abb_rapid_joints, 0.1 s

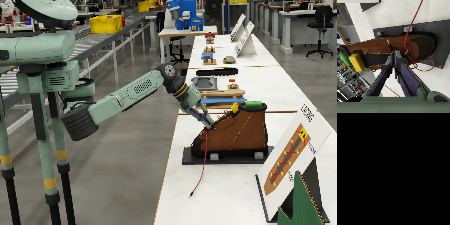R joints 88 96 -68 125 -98 74 146, 714 -158 144, 63 -1 -77, -75 26 -61, 2. Torso joints 617. Base. Camera 463 -1659 647, 7 95 -29, 100 -8 -5
MoveAbsJ [87.9,96.2,-68.2,124.8,-97.7,73.9,145.9], vmax, fine, tool0;
g_MoveTo 2.4;
Set_torso [616.7];
Set_base [0.0,0.0,0.0];

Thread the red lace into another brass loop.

MoveAbsJ [87.9,96.2,-68.2,124.7,-97.7,73.9,145.7], vmax, fine, tool0;
g_MoveTo 12.6;
Set_base [0.0,0.2,0.0];
